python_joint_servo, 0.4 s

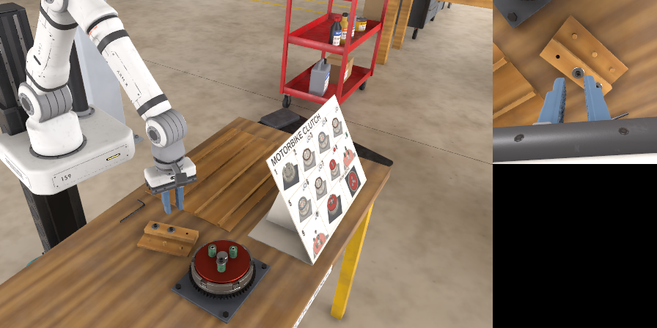R joints -7 29 109 0 42 22, 555 58 122, -1 0 -100, -27 -96 0, 20. Torso joints 491. Base. Camera 1215 -395 803, -56 60 -57, 72 69 3
arm.servo_j([-0.116, 0.499, 1.909, 0.001, 0.742, 0.387])
arm.gripper.move(0.020)
torso.move(0.491)
base.move(0.000, 0.000, 0.000)

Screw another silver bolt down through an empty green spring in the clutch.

arm.servo_j([-0.128, 0.569, 2.015, 0.004, 0.569, 0.045])
